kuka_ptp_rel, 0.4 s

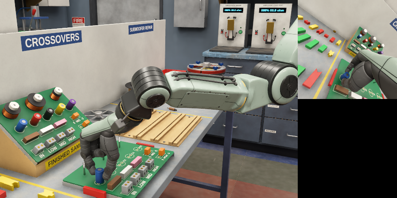R joints -80 34 66 -33 -77 57, 301 662 897, 5 2 -100, 91 41 5, 11, tips 20 35 148, 21 75 150, 8 54 76, -13 52 67. Torso joints 700. Base. Camera -332 948 1279, 79 -54 -28, -56 -83 0

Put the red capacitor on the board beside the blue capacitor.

PTP_REL {A1 1.40, A2 -0.70, A3 7.06, A4 1.25, A5 -4.50, A6 -4.81}
GRIP(15.6)
SET_thumb({thumb_x -0.1, thumb_y -2.1, thumb_z 0.0})
SET_index({index_x -1.0, index_y 3.6, index_z 0.0})
SET_middle({middle_x 0.0, middle_y -2.0, middle_z 6.8})
SET_ring({ring_x 0.0, ring_y -3.2, ring_z 7.7})
